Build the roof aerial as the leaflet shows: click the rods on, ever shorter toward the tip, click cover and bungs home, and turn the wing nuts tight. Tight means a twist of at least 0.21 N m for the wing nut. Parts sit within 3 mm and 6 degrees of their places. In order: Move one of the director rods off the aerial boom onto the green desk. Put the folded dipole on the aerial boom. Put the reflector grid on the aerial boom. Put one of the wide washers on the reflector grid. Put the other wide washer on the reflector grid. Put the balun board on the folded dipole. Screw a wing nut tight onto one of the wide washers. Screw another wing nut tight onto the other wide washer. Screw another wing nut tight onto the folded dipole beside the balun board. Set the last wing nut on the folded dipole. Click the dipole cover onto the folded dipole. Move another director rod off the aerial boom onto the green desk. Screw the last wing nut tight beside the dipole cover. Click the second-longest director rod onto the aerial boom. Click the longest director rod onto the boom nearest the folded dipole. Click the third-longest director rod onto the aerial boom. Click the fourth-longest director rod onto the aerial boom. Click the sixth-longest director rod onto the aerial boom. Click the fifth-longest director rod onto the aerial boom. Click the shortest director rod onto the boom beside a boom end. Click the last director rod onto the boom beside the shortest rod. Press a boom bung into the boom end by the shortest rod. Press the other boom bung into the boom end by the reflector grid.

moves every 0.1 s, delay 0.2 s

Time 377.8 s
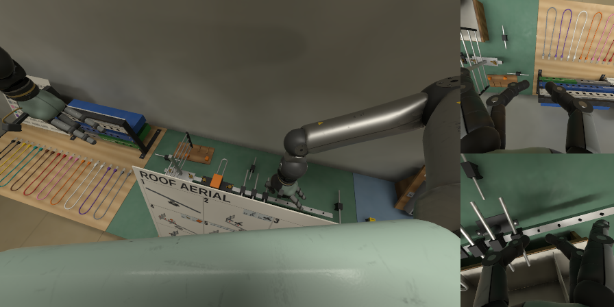C559 R550670305506600499587494452027t500477644i523594637m500522646r477596635e608560310 L373610336500600500404500527026t500523644i523398629m500479647r477398629e363527264

R531504499501538498500i500507494e523498479
R532505499501538498500i500504497e521499478
R533506498501538497500i500504496
R532505499501538497500i500502498
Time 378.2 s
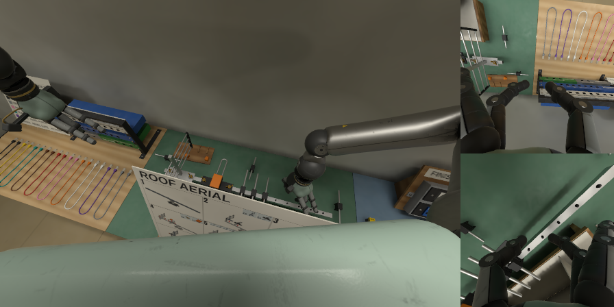C559 R564671305507600497549494413035t500473645i523599633m500526646r477601630e620559300 L373610336500600500404500527026t500523644i523398629m500479647r477398629e363527264

R532505499500538497500
R532505499500538497500
R532505499500538497500
R532504499499538498500e512498480
